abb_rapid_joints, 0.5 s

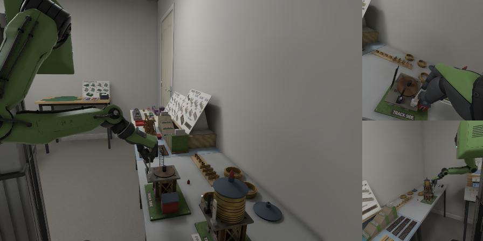R joints -32 29 127 -55 50, 343 -269 186, 15 11 -98, 92 -38 10, 0, tips 15 41 125, 17 55 126, 6 44 69, -10 38 61. Torso joints 910. Base. Camera 113 -920 524, 47 84 -26, 88 -48 3
MoveAbsJ [-32.1,29.2,127.1,-54.5,50.1], vmax, fine, tool0;
g_MoveTo 0.0;
Set_thumb [14.7,40.7,124.6];
Set_index [16.8,54.8,126.1];
Set_middle [6.4,43.5,69.3];
Set_ring [-9.8,38.4,60.6];
Set_torso [909.7];
Set_base [0.0,0.0,0.0];

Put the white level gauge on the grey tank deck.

MoveAbsJ [-31.7,28.2,125.0,-53.0,49.2], vmax, fine, tool0;
Set_thumb [15.8,50.4,121.5];
Set_index [18.1,44.8,122.7];
Set_middle [6.4,43.5,69.2];
Set_ring [-9.9,38.3,60.6];
